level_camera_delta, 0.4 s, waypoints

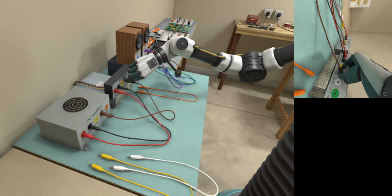R -52 378 647, -77 60 21, -32 -7 -94, 0, tips 17 37 124, 16 55 125, 7 45 63, -10 43 56, -22 41 51. Base. Camera 464, 4 59 81, 100 -6 0

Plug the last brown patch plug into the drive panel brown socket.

R492500504501501501500t502527489i505475487r500500500l500501500 B500500500
